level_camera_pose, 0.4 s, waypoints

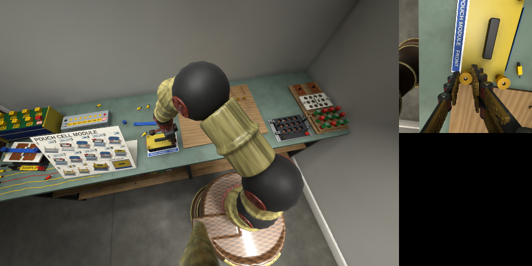R -160 846 371, 0 100 0, -37 1 93, 21. Camera 942, 0 89 45, 100 0 0
R460712343500600500463501593021

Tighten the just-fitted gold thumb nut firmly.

R460712343500600499462501593033
